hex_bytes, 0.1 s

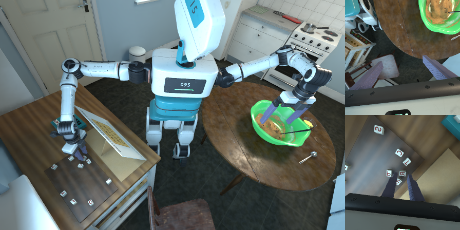R -393 943 460, 0 100 0, 20 0 98, 32. L 567 573 510, 0 100 0, 100 0 7, 128. Base. Camera 1003, 9 75 65, 99 -12 0

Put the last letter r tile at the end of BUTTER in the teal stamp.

810802868800800800C08800800800800800800000800800800
